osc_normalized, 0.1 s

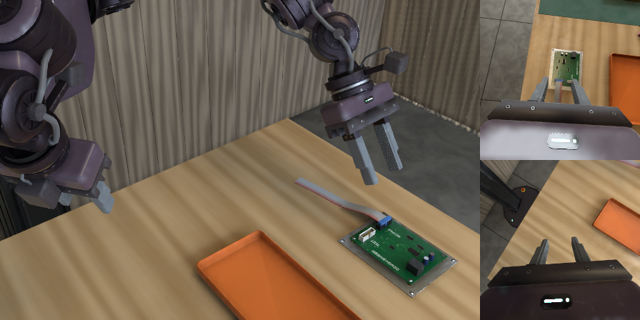R 560 -204 159, -20 41 -89, 91 42 -1, 46. L 786 155 107, 58 -11 -81, -19 -98 0, 46. Camera 1022 -454 570, -52 62 -58, 76 65 0

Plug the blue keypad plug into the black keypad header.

[0.000, 0.000, 0.000, 0.000, 0.000, 0.000, 0.17, -0.013, 0.002, 0.033, 0.000, 0.000, 0.000, 0.17]
